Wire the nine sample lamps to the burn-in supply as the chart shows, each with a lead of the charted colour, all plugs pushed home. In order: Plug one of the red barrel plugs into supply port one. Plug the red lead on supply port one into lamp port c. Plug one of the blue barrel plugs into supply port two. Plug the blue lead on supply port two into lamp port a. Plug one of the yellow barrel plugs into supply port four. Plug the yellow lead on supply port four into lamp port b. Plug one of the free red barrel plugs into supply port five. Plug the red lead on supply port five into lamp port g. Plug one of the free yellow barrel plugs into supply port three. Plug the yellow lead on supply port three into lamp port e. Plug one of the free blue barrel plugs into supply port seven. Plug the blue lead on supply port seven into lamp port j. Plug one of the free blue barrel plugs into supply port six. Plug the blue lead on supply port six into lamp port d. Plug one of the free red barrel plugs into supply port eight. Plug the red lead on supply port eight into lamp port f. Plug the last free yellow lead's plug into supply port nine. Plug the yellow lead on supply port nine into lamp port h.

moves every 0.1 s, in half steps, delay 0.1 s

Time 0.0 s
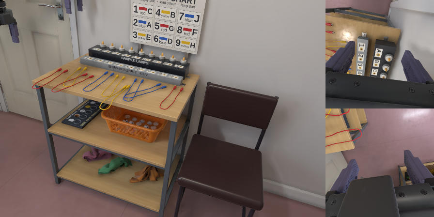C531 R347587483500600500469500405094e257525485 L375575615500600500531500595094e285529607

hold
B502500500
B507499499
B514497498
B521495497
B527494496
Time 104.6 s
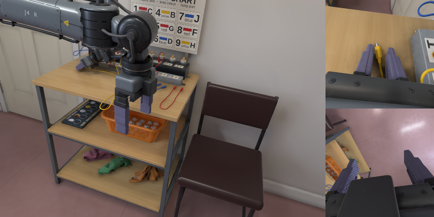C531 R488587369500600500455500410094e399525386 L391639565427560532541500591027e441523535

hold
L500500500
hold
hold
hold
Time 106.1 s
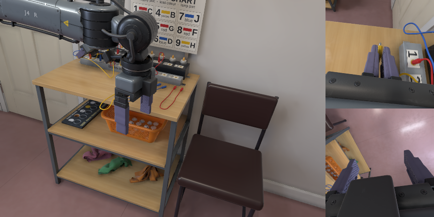C531 R488587370500600500455500410094e399525386 L393620566431566530539500592010e450505557

L542404508489492473500
L557404511486490466500
L574414513483488460500
L586426519483488455500
L596440521483488452500
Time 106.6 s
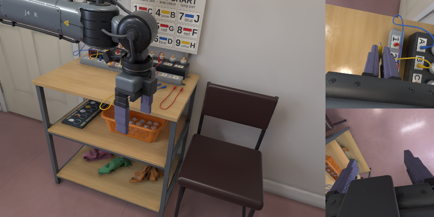C531 R488587370500600500455500410094e399525386 L408594568453587515531500595010e456466577

L601452525484488451500
L605466530485490448500
L607476533486490447500
L607488535489490445500
L608500537490492442500
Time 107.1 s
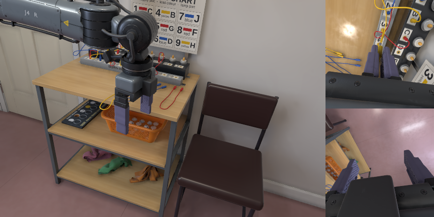C531 R488587370500600500455500410094e399525386 L437583576498600499521501598010e457440578

L602514539490496442500
L596528541490498442500
L585550540492498445500
L570570534494498451500
L549586523497500464500
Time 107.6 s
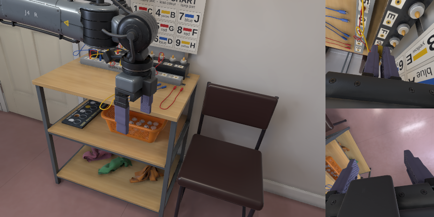C531 R488587370500600500455500410094e399525386 L463591586548588491518501598010e454457579

L530596515498500478500
L516592508500500490500e464610467
L507578502
L503552498
L497530500
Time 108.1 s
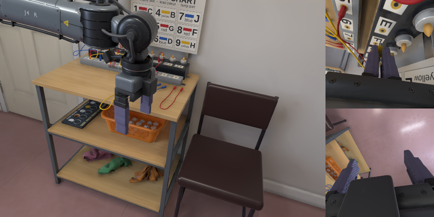C531 R488587369500600500455500410094e399525386 L470613589560580489518500598010e444488573

L498514501
hold
hold
hold
L502508499502500499500
L502516499503500498500
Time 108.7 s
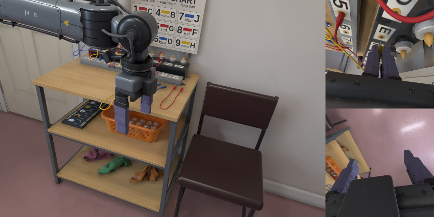C531 R488587370500600500455500410094e399525386 L470616589559580490518500598010e442492571

L500516500
L498512501
L501510502
L499512498
L496516498501500502500
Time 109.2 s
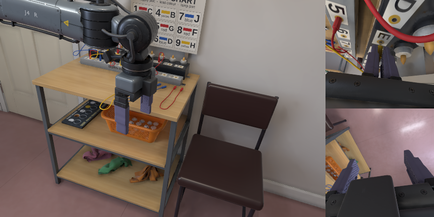C531 R488587370500600500455500410094e399525386 L470619589560579491518498598011e439496569

L493520498501500504500
L490520497
L490522497
hold
hold
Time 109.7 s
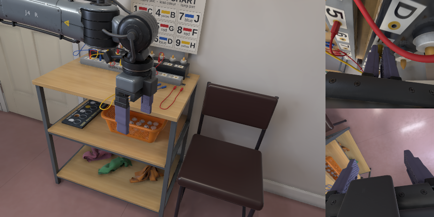C531 R489587370500600500455500410094e399525386 L470622589561579491518498598010e437499567

hold
L498508497500500503500
L500502497500500500513
L502502499
hold
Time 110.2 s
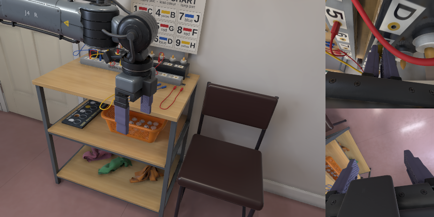C531 R488587370500600500455500410094e399525386 L470622589561578491518498598010e436500567

L502500499
L500496500
L498486501
L496472501
L488442501501502502500
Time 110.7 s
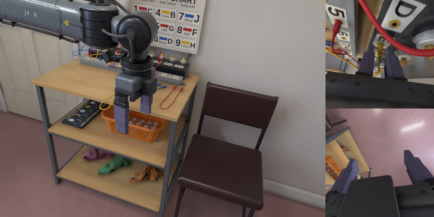C531 R488587369500600500455500410094e399525386 L469620589561579491518498598023e438498568

L483414501504504502500e548414538
L483404495512512503500
L484408482523520507500
L484424470536530513500
L487440461544540517500
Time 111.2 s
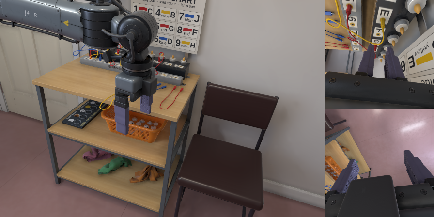C531 R488587370500600500455500410094e399525386 L465597587556583496529485594023e449474577

L490460455548544518500
L493476452548544518500
L493490449548544518500
L495500448549544517500
L493508449549544517500
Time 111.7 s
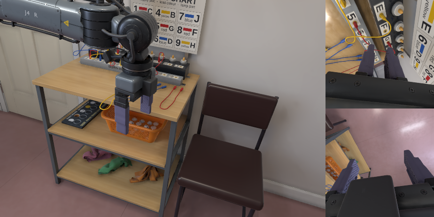C531 R488587370500600500455500410094e399525386 L462589574544588516567456559023e455456579

L493514449549542517500
L496518450549542517500
L496522450550542519500
L496526452550542519500
L496530452549544517522
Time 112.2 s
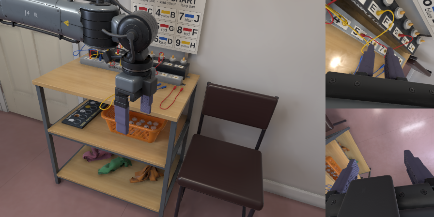C531 R488587370500600500455500410094e399525386 L460593560541582540589454503023e456469576

L494532457548542516500e524614433
L493536459546540517500e544608407
L497540461548540516500e549596398
L500542464548542516500e532582398
L499546470545540515500
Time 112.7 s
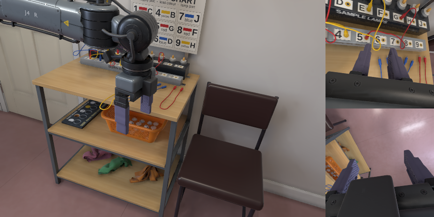C531 R488587370500600500455500410094e399525386 L458603548549566557585479451042e463497556

L495548478538532513500
L496540488525520509500
L499530496511508504500
L500516500
hold
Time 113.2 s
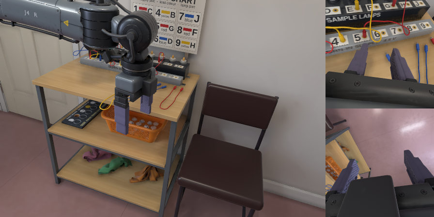C531 R488587370500600500455500410094e399525386 L458614544557555561573500432045e459511543

L500500500500502500500
hold
hold
hold
B508500500
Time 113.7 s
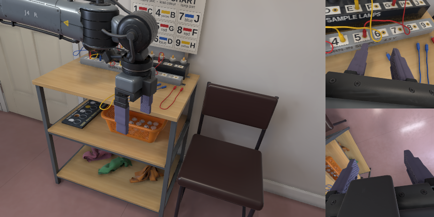C531 R488587370500600500455500410094e399525386 L458614544557555561573500431045e458512542

B522499500
B537498500
B548497500
B555497500
B555497500
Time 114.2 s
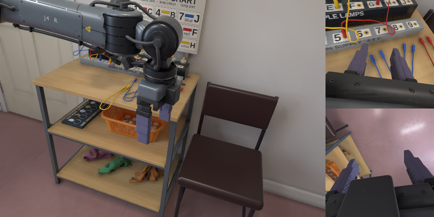C531 R501587362500600500455500410094e412525379 L470614537557555561573500431045e471512535

B551497500
L498500501 B542497500
B529498500
B513499500
hold
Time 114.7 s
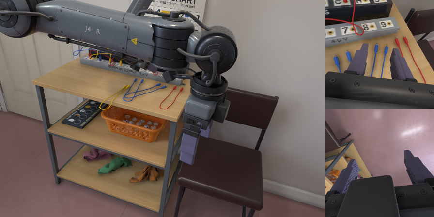C531 R524586349500600500455500410094e434525366 L494614523557555561573500432045e493511522

hold
hold
hold
hold
hold
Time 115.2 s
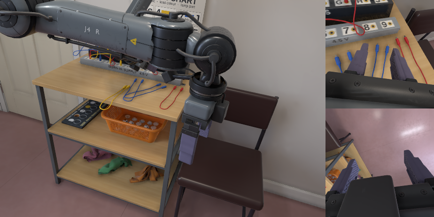C531 R523587349500600500455500410094e434525366 L493614524557555561573500431045e493511522

L510510510500500500478
L522524521
L529542533498500501500
L534556537
L533564535497498502500
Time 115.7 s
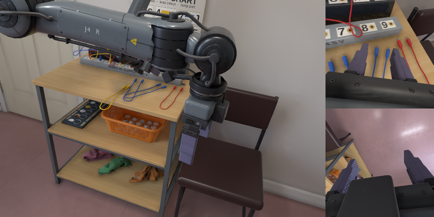C531 R523587349500600500455500410094e434525366 L499621529557556561573500432038e488512526

L527566527
L518560519
L510550510
L505534506
L502520503
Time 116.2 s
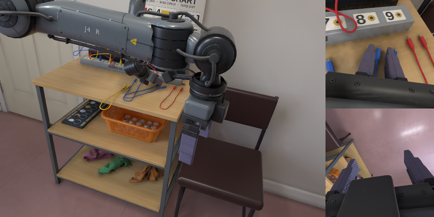C531 R523587349500600500455500410094e434525366 L504637535556557561574500432023e477519522

L501510502
hold
hold
L500500500500500500476
hold
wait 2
